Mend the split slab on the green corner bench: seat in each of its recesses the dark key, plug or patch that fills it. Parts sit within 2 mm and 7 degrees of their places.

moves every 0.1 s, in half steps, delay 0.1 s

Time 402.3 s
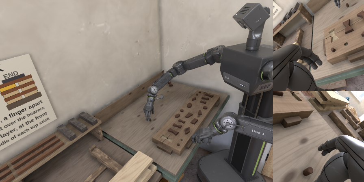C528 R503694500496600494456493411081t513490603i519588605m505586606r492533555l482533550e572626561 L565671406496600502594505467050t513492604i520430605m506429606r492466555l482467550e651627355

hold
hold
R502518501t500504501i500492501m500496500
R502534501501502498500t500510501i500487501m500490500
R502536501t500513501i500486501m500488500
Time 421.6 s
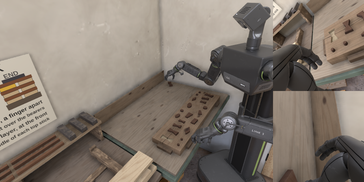C528 R564681630498590543400499497050t512508605i520571605m505571605r492533556l482533550e638659565 L565671406496600502594505467050t513492604i520430605m506429606r492466555l482467550e650627355

hold
hold
R500498500
hold
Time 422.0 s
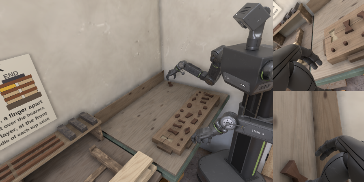C528 R566681632500590544400500499050t512508605i520571605m505571605r492533556l482533550e640659565 L565671406496600502594505467050t513492604i520430605m506429606r492466555l482467550e650627355

hold
R501516513t500504500i500495500m500495500
R499534526
R499552539t500504500i500495500m500495500
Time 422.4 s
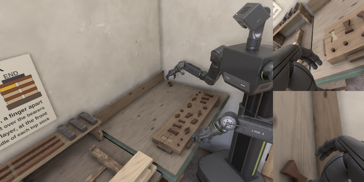C528 R566682633500590544400500499047t512510605i520568605m505569606r492533556l482533550e640659566 L565671406496600502594505467050t513492604i520430605m506429606r492466555l482467550e650627355

R499556543t500501500i500499500m500499500
R499552539t501512498i500494499m500494498r500501499l500500499
R500540532t500501500i500499500m500498500l501500500
R500524520t501509499i500495500m500495499r500500499
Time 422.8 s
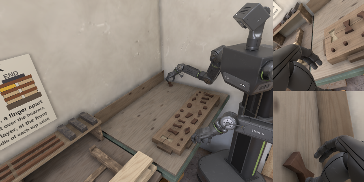C528 R566691640500590544400500498035t513516604i520563605m505564605r492534555l482533549e637658568 L565671406496600502594505467050t513492604i520430605m506429606r492466555l482467550e650627355

Rt500497501i500502501m500501501r500500501l500500501
hold
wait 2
Rm500501500
R503510500t500506500i500494500m500495500
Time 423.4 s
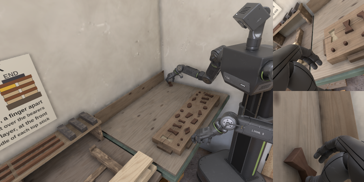C528 R565694642500590544400500498036t513515605i520564606m505564605r492534556l482533550e636657569 L565671406496600502594505467050t513492604i520430605m506429606r492466555l482467550e650627355

R501530498r500500499
R501540498t500507500i500494500m500495500
R501534498t500506500i500493500m500495500
R503518500t500505500i500493500m500495500
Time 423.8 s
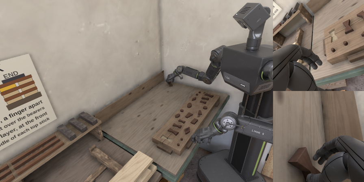C528 R565698642499590544400500498026t513521605i520559606m505559605r492534555l482533550e635658568 L565671406496600502594505467050t513492604i520430605m506429606r492466555l482467550e650627355

Rt500505500i500493500m500495500
Rt500506500i500493500m500495500
Rt500506500i500496500m500495500
Rt500501499i500498499m500495500
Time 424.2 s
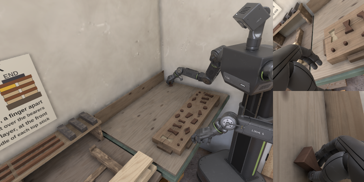C528 R565700642499590544400500499015t513525605i520552606m505554605r492534555l482533550e635658568 L565671406496600502594505467050t513492604i520430605m506429606r492466555l482467550e650627355

Rt500506498i499495498m500498499
Rt501512496i499492498m500496498r500500499l500500498
Rt502519494i498490497m500495497r500500497l501500498
Rt502519494m500494497
R503494500l501501498
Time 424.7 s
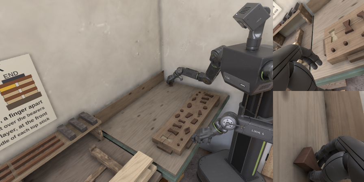C528 R565700642499590544400500499012t513526605i520550606m505552605r492534554l482533549e635658568 L565671406496600502594505467050t513492604i520430605m506429606r492466555l482467550e650627355

R503488500r500500498
R503476500r500500498l500500498
R501462498r500500498l500500498
R497444490e502498501
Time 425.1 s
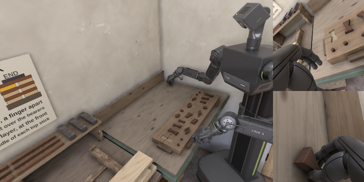C528 R565699642500590544400500498012t513527605i520550606m506552605r492534552l483534547e635658568 L564671406496600502594505467050t513492604i520430605m506429606r492466555l482467550e650627355

R489430477500498500500t502517494r500500498l500500498
R470426452501496498500
R456430427502494497500
R444446403502492494500i499490496r500501498l500501499
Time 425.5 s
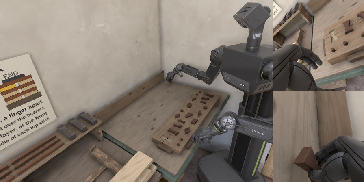C528 R563688639499590544400501498012t513527605i520551606m506552605r492534549l482533545e636658568 L565671406496600502594505467050t513492604i520430605m506429606r492466555l482467550e650627355

R439462390502492494500
R436480383502492494500
R437490379501490496500
R441496377501488496500i498490497m499493497r499501499l500501499e485512480
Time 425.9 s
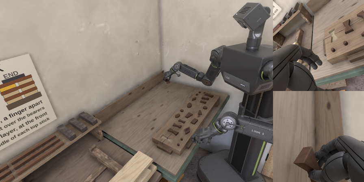C528 R553681622501589546400504493012t513527605i521550606m506552605r492535548l482534544e634660564 L565671406496600502594505467050t513492604i520430605m506429606r492466555l482467550e650627355

R443498376498486496500e494500501
R449500375498486496500e504486525
R455500374496484495500e503474544
R460498371495482497500e498466555
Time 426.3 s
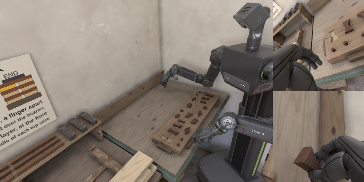C528 R543680601500589546401507487012t513527605i520551606m505552605r491536547l482535543e632661563 L565671406496600502594505467050t513492604i520430605m506429606r492466555l482467550e650627355

R467500368493480495500e490458559
R472500367491478496500e480452562
R479500367491476496500e469448561
R485500366489474495500e458446559
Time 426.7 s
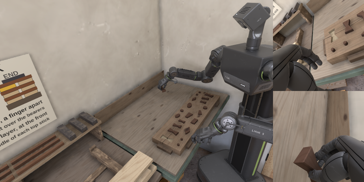C528 R536680579498590544403509476012t513527605i520551606m505552605r491536547l482535543e631655572 L565671406496600502594505467050t513492604i520430605m506429606r492466555l482467550e650627355

R490500365489474495500e450454546
R493500365488474496500e444460531
R496498364488474496500e438468517
R500498365488474496500e437480502
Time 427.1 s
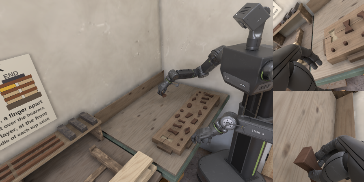C528 R533680556494592539408510462012t513527605i520551606m505552605r491536547l482535543e623647580 L565671406496600502594505467050t513492604i520430605m506429606r492466555l482467550e650627355

R503498365490472497500e435490491
R505500366490474497500e437502477
R503498365491474499500e434508468
R503498365491476499500e435514456
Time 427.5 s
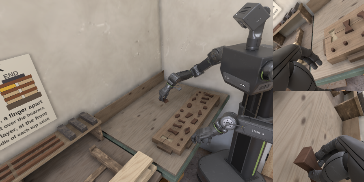C528 R533680535491594534414510450012t513527605i520551606m505552605r491536547l482535543e612645579 L565671406496600502594505467050t513492604i520430605m506429606r492466555l482467550e650627355

R503496365493476500500e434516448
R500496365493478503500e434518438
R499496364495478504500e433516432
R496496364497480505500e433516422
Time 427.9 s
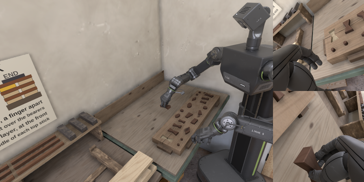C528 R533680509487595528423508437012t513527605i520551606m505552605r491536547l482535543e601648571 L565671406496600502594505467050t513492604i520430605m506429606r492466555l482467550e650627355

R496498364498482503500e439520410
R493498365498484506500
R492498364500486507500
R487498363500486510500
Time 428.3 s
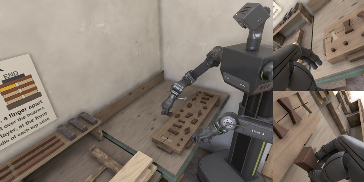C528 R532680486482595526430506429012t513527605i520551606m505552605r491536547l482535543e591651557 L565671406496600502594505467050t513492604i520430605m506429606r492466555l482467550e650627355

R486500365502488511500
R483504365503490512500
R482506367505492513500
R483512380505494513500
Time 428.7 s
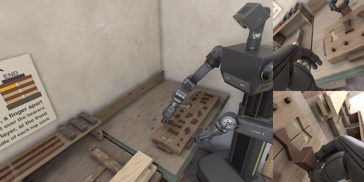C528 R529680463475593525435503424012t513527605i520551606m505552605r491536547l482535543e585654537 L565671406496600502594505467050t513492604i520430605m506429606r492466555l482467550e650627355

R486518396503494512500
R489526426t503517494i498489496r500501500
R492530450501496506500
R495528472
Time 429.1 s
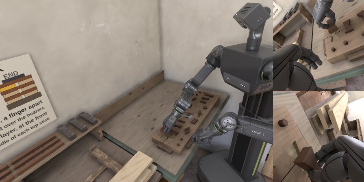C528 R526683445468591527437501422012t513527605i520551606m505552605r491536547l482535543e583653520 L565671405496600502594505467050t513492604i520430605m506429606r492466555l482467550e651627355

R498520486500498503500
R499510494
R500504500499500502500
hold
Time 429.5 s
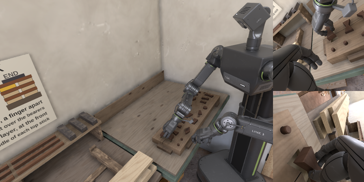C528 R525687440466590528438501422012t513527605i520550606m505552605r491536547l482535543e583653516 L565671406496600502594505467050t513492604i520430605m506429606r492466555l482467550e651627355

hold
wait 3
R501498506
hold
hold
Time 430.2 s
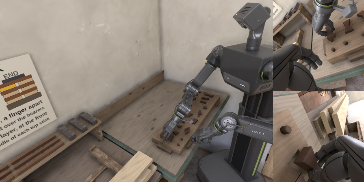C528 R525687440466590527438500422012t513527605i520550606m505552605r491536547l482535543e583653516 L565671406496600502594505467050t513492604i520430605m506429606r492466555l482467550e651627355

hold
R502508504499500502500
R502514504495500504500
R502518504
R499516504
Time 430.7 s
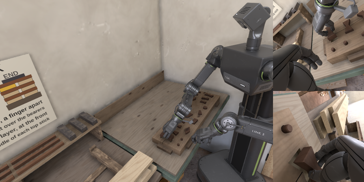C528 R525688441465590527438499422012t513527605i520550606m505552605r491536547l482535543e584654517 L565671406496600502594505467050t513492604i520430605m506429606r492466555l482467550e651627355

R500514503
R500512503
R502508501
hold
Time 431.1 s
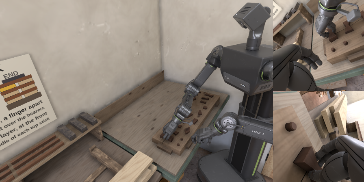C528 R524691441464590525438497422011t513527605i520550606m505552605r491536547l482535543e585655517 L565671406496600502594505467050t513492604i520430605m506429606r492466555l482467550e651627355

hold
hold
hold
R500502503t503512497i499493498m500496499
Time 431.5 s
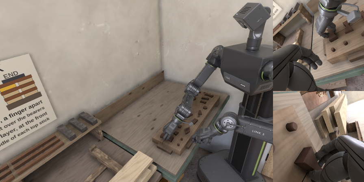C528 R524691441464590525438497422012t513526605i520550606m505552605r491536547l482535543e585655517 L565671406496600502594505467050t513492604i520430605m506429606r492466555l482467550e650627355

R500498503t501504499i500498499m500499499
Rt500499500i500501500m500501500
R500496503t500499500i500501500m500501500
R502492504t500498500i500502500m500502500
R502484504t500498500i500503500m500503500
R502472501t500494500i499508500m500506500r500500501l500500501
